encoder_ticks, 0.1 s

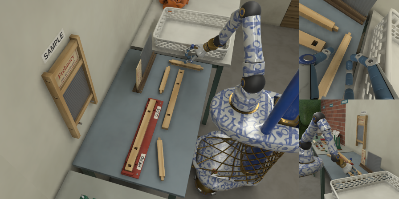R joints 68 38 10 123 101 31 -65, 430 -328 68, 70 -3 -71, -4 -100 0, 34, tips 0 -51 147, 10 6 146, -10 6 147. Torso joints 574. Base. Camera 304 959 1291, 18 -57 -80, -96 -28 -1
2818,2479,2164,3450,3202,2403,1311,34,0,-51,147,10,6,146,-10,6,147,574,0,0,2048

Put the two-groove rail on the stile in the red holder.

2810,2500,2158,3454,3240,2404,1266,34,0,-51,147,11,6,146,-10,6,147,574,0,0,2048
